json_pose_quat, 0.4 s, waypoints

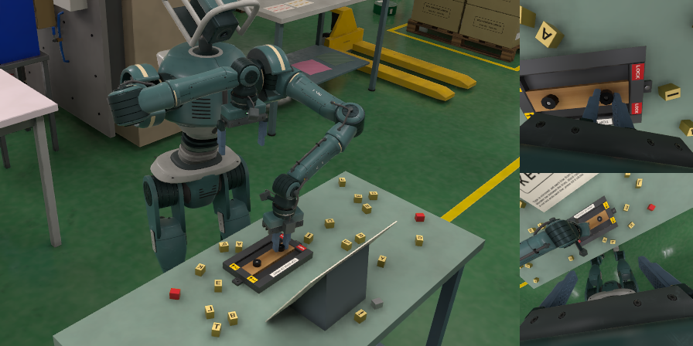R 349 -51 369, 0 0 -100, 0 -100 0, 110. L 418 57 38, -1 0 -100, 7 100 0, 22. Base. Camera 1587 -789 1163, -72 46 -52, 51 86 6
{"right": {"position": [0.349, -0.051, 0.369], "rotation": [0.000, -1.000, 0.000, 0.000], "gripper": 0.110}, "left": {"position": [0.418, 0.057, 0.038], "rotation": [0.004, -0.037, -0.999, -0.001], "gripper": 0.022}, "base": [0.000, 0.000, 0.000]}

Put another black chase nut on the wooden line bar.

{"left": {"position": [0.418, 0.056, 0.037], "rotation": [0.002, -0.466, -0.885, 0.005], "gripper": 0.032}}
